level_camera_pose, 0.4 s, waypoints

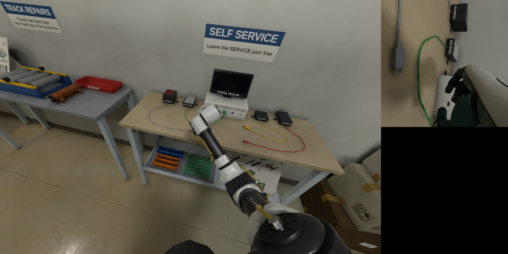R 146 486 648, 55 70 46, -62 -2 78, 16, tips 17 25 106, 17 68 107, 7 43 74, -10 41 66, -21 39 60. Base. Head -35 35. Camera 548, 5 66 75, 100 -7 0
R537621412555570546438498578016t500500500i500500500m500500500r500500500l500500500 B500500500 E500500

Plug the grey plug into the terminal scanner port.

R521623403570569517479497598016
